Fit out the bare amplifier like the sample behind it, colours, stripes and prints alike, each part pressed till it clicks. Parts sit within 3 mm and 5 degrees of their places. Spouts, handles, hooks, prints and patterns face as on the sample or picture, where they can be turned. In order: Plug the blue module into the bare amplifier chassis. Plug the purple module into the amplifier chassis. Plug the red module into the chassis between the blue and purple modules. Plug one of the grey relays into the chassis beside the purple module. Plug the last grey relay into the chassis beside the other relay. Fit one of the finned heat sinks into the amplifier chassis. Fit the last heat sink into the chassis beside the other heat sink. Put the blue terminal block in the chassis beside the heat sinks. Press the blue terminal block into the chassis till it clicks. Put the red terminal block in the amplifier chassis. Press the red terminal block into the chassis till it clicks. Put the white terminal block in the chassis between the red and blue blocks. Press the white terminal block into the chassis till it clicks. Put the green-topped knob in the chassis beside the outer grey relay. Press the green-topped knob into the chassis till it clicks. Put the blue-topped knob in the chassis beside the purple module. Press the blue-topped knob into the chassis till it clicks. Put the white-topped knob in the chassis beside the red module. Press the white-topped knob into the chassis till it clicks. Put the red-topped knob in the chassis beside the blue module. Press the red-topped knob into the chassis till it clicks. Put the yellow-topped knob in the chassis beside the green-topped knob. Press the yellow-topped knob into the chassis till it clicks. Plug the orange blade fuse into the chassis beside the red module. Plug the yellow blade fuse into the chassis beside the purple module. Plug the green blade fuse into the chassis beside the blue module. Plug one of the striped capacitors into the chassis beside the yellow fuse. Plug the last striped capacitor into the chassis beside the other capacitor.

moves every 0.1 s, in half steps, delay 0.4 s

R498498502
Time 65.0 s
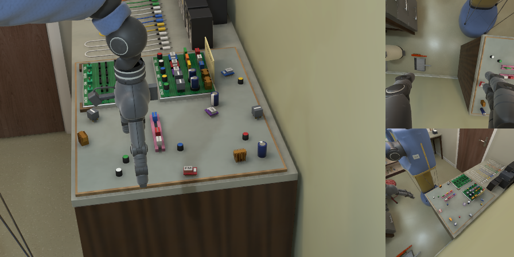C535 R472699524500600500482500598152t500408677i515590678m485590678e397576449

hold
R498496502
R498496500
R498494498500502498500
R498494494
R498494492502502500500
R500494492502504500500
R501494490502504498500
R501492488502504498500
R499492486502504498500
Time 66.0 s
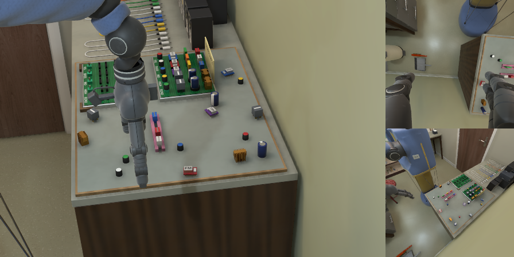C535 R472698523501600500483500599152t500408677i515590678m485590678e396576449

R501492484504504498500e485510481
R501492482504506498500
R501490480504506498500
R501492480504506498500
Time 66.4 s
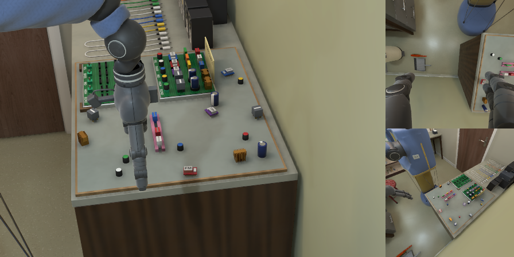C535 R472697520501600502486498599152t500408677i515590678m485590678e394578445

R501492480504508498500
R499492478504508498500
R499494476504508498500e477520475
R501494476506508498500e475520475
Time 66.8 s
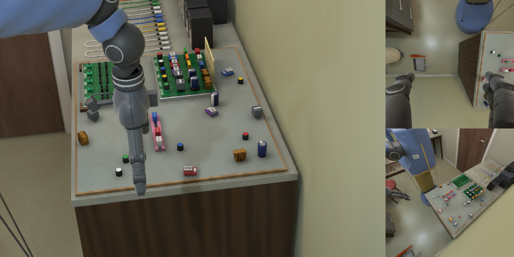C535 R473696516503600506489495599152t500408677i515590678m485590678e390580441

R501492474506508498500
R499492474506508498500
R499496472508508498500
R499498472508508498500e476534467
